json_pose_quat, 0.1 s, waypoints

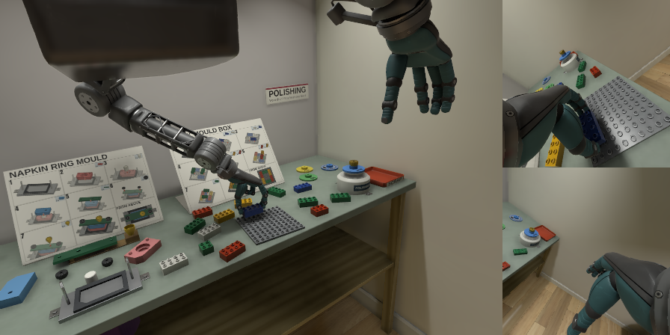R 389 -113 354, 0 0 -100, 100 0 0, 96, tips 15 -12 123, 21 106 124, 4 106 125, -13 107 122. L 284 295 46, 0 0 -100, -100 8 0, 59, tips 15 -8 124, 24 -81 125, 7 -82 125, -10 -43 56. Base. Camera -63 -375 430, 45 84 -32, 86 -50 -9
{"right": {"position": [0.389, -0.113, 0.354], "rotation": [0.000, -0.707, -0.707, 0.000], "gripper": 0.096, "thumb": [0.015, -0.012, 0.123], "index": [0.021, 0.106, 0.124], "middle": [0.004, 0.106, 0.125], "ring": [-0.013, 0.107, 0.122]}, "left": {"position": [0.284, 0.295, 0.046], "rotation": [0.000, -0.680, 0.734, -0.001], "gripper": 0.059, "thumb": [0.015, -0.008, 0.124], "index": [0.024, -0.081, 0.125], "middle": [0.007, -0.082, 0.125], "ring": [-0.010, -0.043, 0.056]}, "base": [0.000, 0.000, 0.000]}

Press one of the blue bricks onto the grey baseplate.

{"right": {"position": [0.388, -0.112, 0.354]}, "left": {"position": [0.282, 0.292, 0.037], "gripper": 0.045, "thumb": [0.016, -0.025, 0.124], "index": [0.023, -0.072, 0.125], "middle": [0.006, -0.072, 0.123], "ring": [-0.010, -0.042, 0.056]}, "base": [0.001, 0.000, 0.000]}
